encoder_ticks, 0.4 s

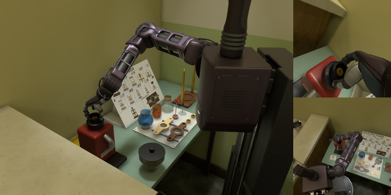R joints 100 45 -130 108 44 -58 103, 530 -205 253, -1 0 -100, 95 -30 -1, 51, tips 13 8 104, 20 71 105, 5 72 105, -8 34 50, -18 34 45. Torso joints 781. Base. Camera 241 658 860, 6 -86 -50, -100 -7 0
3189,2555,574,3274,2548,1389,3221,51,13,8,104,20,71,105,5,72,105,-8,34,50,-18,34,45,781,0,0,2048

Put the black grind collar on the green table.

3182,2646,570,3205,2699,1743,2606,36,14,32,100,19,58,104,5,59,103,-8,34,48,-18,35,43,786,0,0,2048
